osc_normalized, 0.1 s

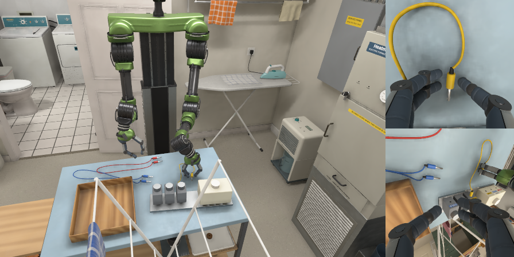R 524 -200 1048, 37 44 -82, -8 89 44, 26, tips 0 -22 146, 12 21 147, -12 21 147. L 562 87 877, 0 0 -100, 26 96 0, 25, tips 0 22 145, 12 -21 146, -12 -21 146. Base. Camera 1575 -203 1889, -80 23 -55, 25 97 4

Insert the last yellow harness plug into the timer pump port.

[0.000, 0.000, 0.000, 0.000, 0.000, 0.000, 0.59, 0.000, 0.000, 0.000, 0.000, 0.000, 0.000, 0.000, 0.000, 0.000, 0.000, 0.000, 0.000, 0.000, 0.000, 0.000, 0.59, 0.000, 0.000, 0.000, 0.000, 0.000, 0.000, 0.000, 0.000, 0.000, 0.000, 0.000, 0.000]
